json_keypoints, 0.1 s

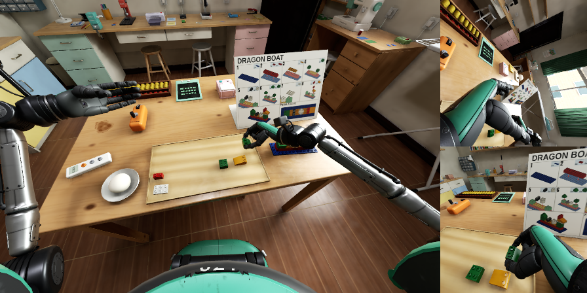R 493 -116 75, -5 64 -77, 100 8 0, 15, tips 16 26 124, 15 67 125, 6 46 62, -10 43 55, -22 42 50. L 498 240 299, 0 -99 13, -93 5 37, 96, tips 15 12 123, 21 -106 124, 4 -106 125, -13 -107 122, -28 -104 102. Base. Head -2 44. Camera 142 -3 511, 61 -2 -79, -3 -100 0
{"right": {"points": [498.7, -192.4, 167.8, 475.7, -117.3, 75.3, 510.8, -114.7, 75.4], "thumb": [16.1, 26.3, 123.6], "index": [15.2, 67.2, 124.9], "middle": [6.3, 45.8, 61.8], "ring": [-10.3, 43.3, 55.0], "little": [-22.4, 42.0, 50.0]}, "left": {"points": [498.0, 358.6, 284.1, 443.8, 242.6, 320.8, 551.4, 236.6, 277.9], "thumb": [15.0, 12.0, 123.1], "index": [21.1, -105.6, 124.2], "middle": [4.0, -106.2, 125.3], "ring": [-12.6, -106.9, 121.5], "little": [-28.1, -104.4, 102.2]}, "base": [0.0, 0.0, 0.000], "head": [-0.033, 0.774]}

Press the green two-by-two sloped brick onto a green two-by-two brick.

{"right": {"points": [504.1, -246.1, 171.6, 489.4, -170.3, 79.2, 509.6, -168.9, 79.3], "thumb": [17.1, 42.3, 118.9], "index": [17.6, 51.1, 119.9], "middle": [6.4, 45.8, 61.7], "ring": [-10.8, 42.9, 55.3], "little": [-22.1, 41.9, 49.9]}, "left": {"points": [497.9, 358.5, 284.0, 443.7, 242.5, 320.9, 551.3, 236.5, 278.0]}}
